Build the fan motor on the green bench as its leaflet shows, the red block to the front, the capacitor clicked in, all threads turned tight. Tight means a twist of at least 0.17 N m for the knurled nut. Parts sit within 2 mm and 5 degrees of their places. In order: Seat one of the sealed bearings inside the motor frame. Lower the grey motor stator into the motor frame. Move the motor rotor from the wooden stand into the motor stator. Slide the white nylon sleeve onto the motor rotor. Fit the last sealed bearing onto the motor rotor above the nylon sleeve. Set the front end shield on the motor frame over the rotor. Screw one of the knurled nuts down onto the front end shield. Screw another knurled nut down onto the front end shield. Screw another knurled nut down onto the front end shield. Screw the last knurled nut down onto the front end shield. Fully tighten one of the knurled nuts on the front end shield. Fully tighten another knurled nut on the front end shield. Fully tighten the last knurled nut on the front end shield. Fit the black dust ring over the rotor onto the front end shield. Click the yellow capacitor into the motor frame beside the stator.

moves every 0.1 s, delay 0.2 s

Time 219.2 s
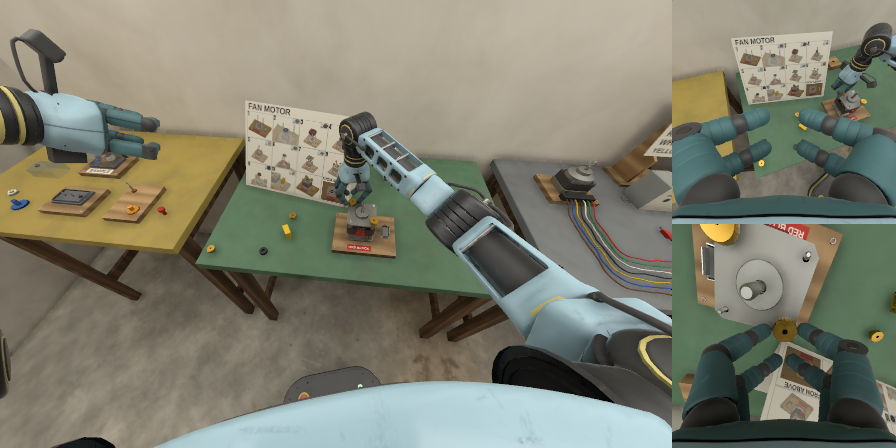C552 R515625376499600500404499472026t518479630i519521631m481509627r481490627e559577312 L428551341535557574590500457024t519520609i519480609m481480609r481520609e389579256

R494499489501418500500t500499500m500507502r500493502
R496500487500419500500t500503501i500496500m500507504r500493504
R499500487500425500500t500506499i500488497m500495500r500505500
R500500489500437500500t500517494i500472488m500477490r500523490
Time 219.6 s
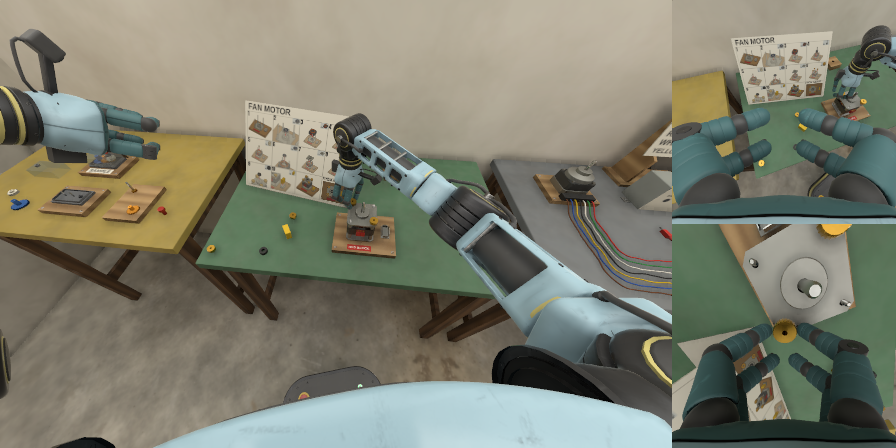C552 R512625373499600501471500404025t518480630i519521631m481515629r481485629e561575313 L428551341535557574590500457024t519520609i519480609m481480609r481520609e389579256

R501499494500472500500t500520490i500467482m500469483r500531483e501502499
R501499501500510500500t500517492i500472486m500479489r500521489
R501499506500544500500t500516494i500475489m500486494r500514494
R502499509500565500500t500513496i500478491m500489496r500511496
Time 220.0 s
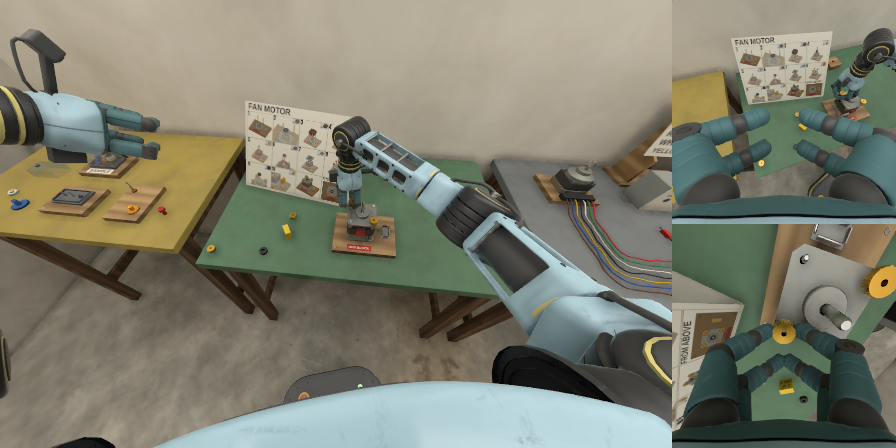C552 R512625371499600500516500401018t518483630i519517630m481505626r481495626e563575313 L428551341535557574590500457024t519520609i519480609m481480609r481520609e389579256

R504499510500575500500t500511496i500481492m500492496r500508496
R507499510500580500500t500509497i500484494m500494497r500505497
R509499509500581500500t500506498i500488496m500498499r500502499
R512499507500582500500t500504499i500491497m500501500r500499500
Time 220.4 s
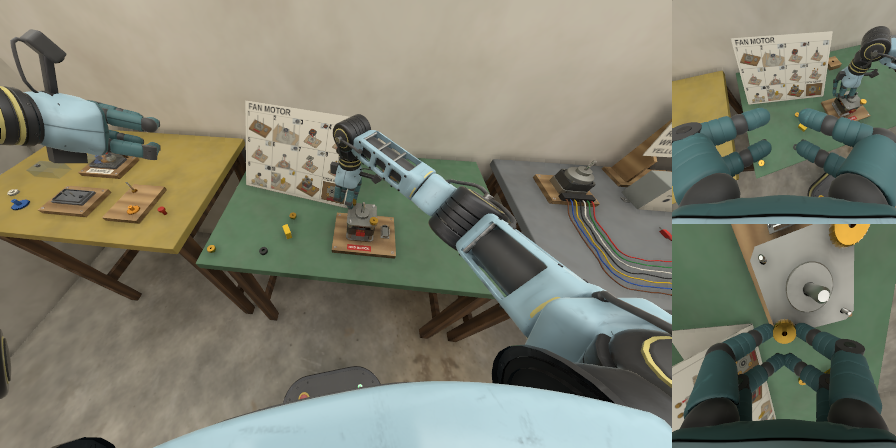C552 R512625374499600500453500412019t518483630i519518631m481506628r481494627e560576313 L428551341535557574590500457024t519520609i519480609m481480609r481520609e389579256

R513499505500582500500t500503500i500493498m500503502r500497502
R514499502500581500500t500502500i500494499m500504502r500496502
R513500500500575500500t500502500i500495499m500504502r500496502e501510496
R511500498500563500500t500501500i500497499r500498501e501510496
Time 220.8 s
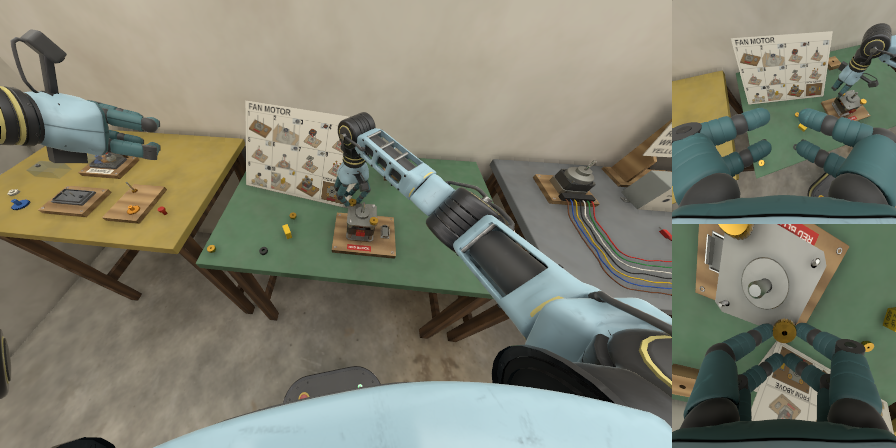C552 R515625376499600500402499480021t518482631i519519631m481508628r481492628e559576313 L428551341535557574590500457024t519520609i519480609m481480609r481520609e389579256

R506500499500528500500t500501500i500499500m500499500r500501500e499504498
R500500500500490500500t500499500i500501500m500499499r500501499e497497501
R495500500500456500500t500497500i500503500m500501499r500499499
R491500499500435500500t500496499i500504499m500503499r500497499
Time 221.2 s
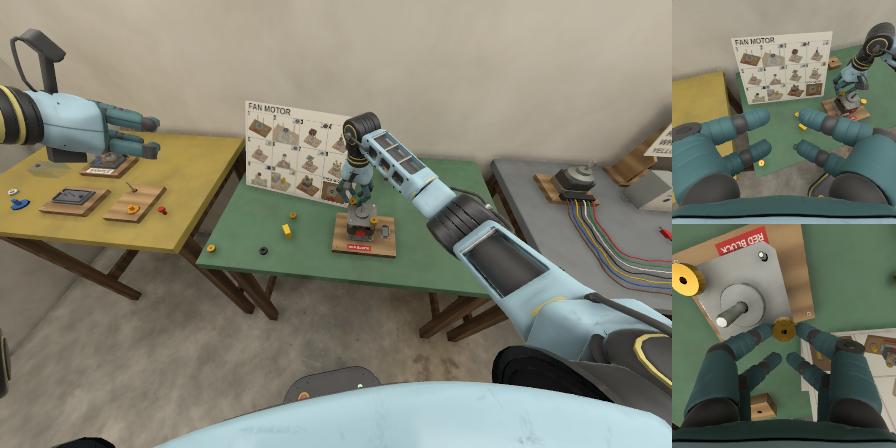C552 R518625376499600500406499533022t518481631i519520632m481510629r481490629e560579312 L428551341535557574590500457024t519520609i519480609m481480609r481520609e389579256

R489499497501425500500t500497500
R489499495501420500500t500499500i500501500m500508501r500492501
R490499492501419500500i500499500m500509502r500492502
R492499491500418500500m500508502r500492502
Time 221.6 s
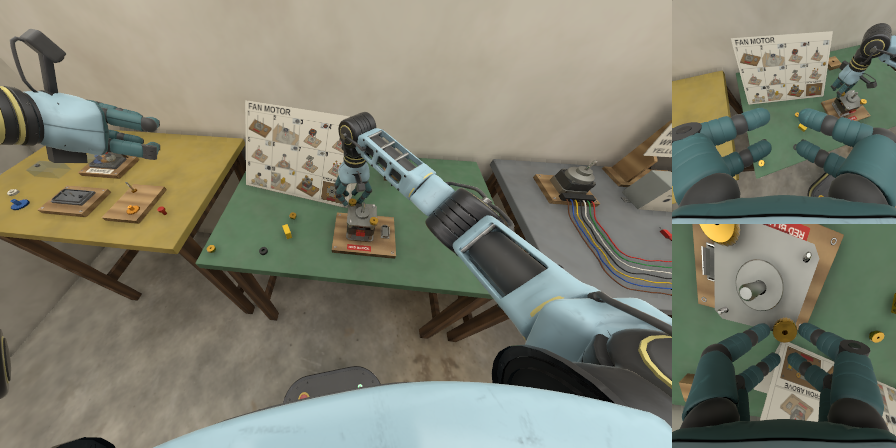C552 R515625376500600500404500472029t518478631i519523631m481512629r481488629e559576313 L428551341535557574590500457024t519520609i519480609m481480609r481520609e389579256

R494499488500418500500i500499500m500506502e503499501
R496499487500419500500t500505500i500495500m500499501r500501501
R498499487500425500500
R501499489500437500500t500503499i500496499m500495499r500504499
